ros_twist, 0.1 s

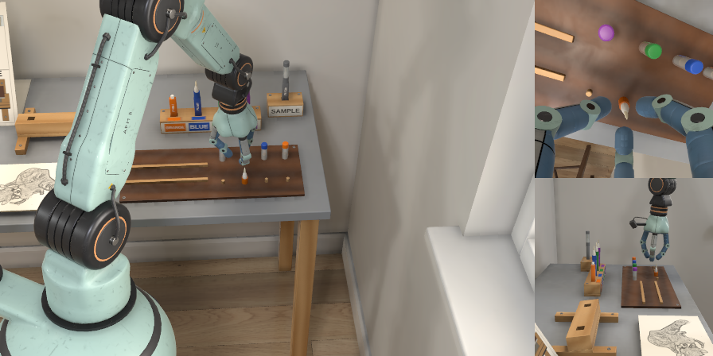R 438 -55 887, 11 -2 -99, 31 -95 5, 27, tips 0 -22 146, 18 11 147, -18 11 147. Base. Camera -658 -606 2015, 65 29 -70, 41 -91 1

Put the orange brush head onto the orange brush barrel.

twist: {linear: {x: -0.019, y: -0.051, z: -0.030}, angular: {x: 0.08, y: 0.30, z: -0.13}}
gripper: {position: 0.026}
thumb: {thumb_x: 0.000, thumb_y: 0.000, thumb_z: 0.000}
index: {index_x: 0.000, index_y: 0.000, index_z: 0.000}
middle: {middle_x: 0.000, middle_y: 0.000, middle_z: 0.000}
cmd_vel: {linear: {x: 0.000, y: 0.000}, angular: {z: 0.00}}
